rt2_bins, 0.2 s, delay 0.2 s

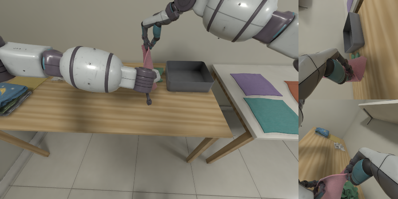R 814 2 1139, 10 16 -98, 50 85 18, 0, tips 18 50 152, 30 64 155, 6 59 152. L 741 28 968, 60 47 -64, -62 78 0, 0, tips 19 -48 154, 35 -62 154, 4 -64 155. Base. Head 0 49. Camera 212 0 1396, 66 0 -75, 0 -100 0

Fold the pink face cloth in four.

0 128 128 128 128 128 128 255 128 128 128 128 128 128 128 128 128 129 128 127 128 128 128 254 128 128 128 128 128 128 128 128 128 128 128 128 128 128
